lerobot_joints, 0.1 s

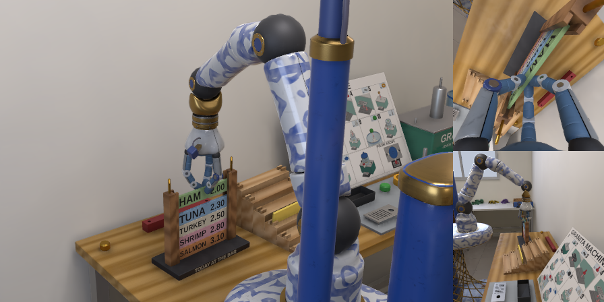R joints 2 23 -6 102 5 58 -17, 498 -40 179, -3 5 -100, 99 12 -3, 4, tips 0 -13 146, 7 5 144, -7 4 144. Torso joints 527. Base. Camera -671 797 865, 73 -56 -38, -61 -79 1
{"j1.pos": 2.2, "j2.pos": 22.5, "j3.pos": -5.5, "j4.pos": 102.3, "j5.pos": 5.4, "j6.pos": 57.7, "j7.pos": -17.3, "grip.pos": 2, "thumb_x.pos": 0.0, "thumb_y.pos": -12.9, "thumb_z.pos": 145.9, "index_x.pos": 7.1, "index_y.pos": 4.6, "index_z.pos": 143.7, "middle_x.pos": -6.7, "middle_y.pos": 4.1, "middle_z.pos": 143.9, "t1.pos": 527.4, "forward.pos": 0.0, "left.pos": 0.0, "turn_left.pos": 0.0}

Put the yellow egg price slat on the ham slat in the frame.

{"j1.pos": 0.5, "j2.pos": 23.7, "j3.pos": -7.7, "j4.pos": 103.3, "j5.pos": 6.7, "j6.pos": 55.5, "j7.pos": -18.5, "grip.pos": 0, "thumb_x.pos": 0.0, "thumb_y.pos": 3.0, "thumb_z.pos": 136.9, "index_x.pos": 6.1, "index_y.pos": -3.3, "index_z.pos": 141.7, "middle_x.pos": -3.6, "middle_y.pos": -5.9, "middle_z.pos": 139.8, "t1.pos": 527.7, "forward.pos": 0.0, "left.pos": 0.0, "turn_left.pos": 0.0}
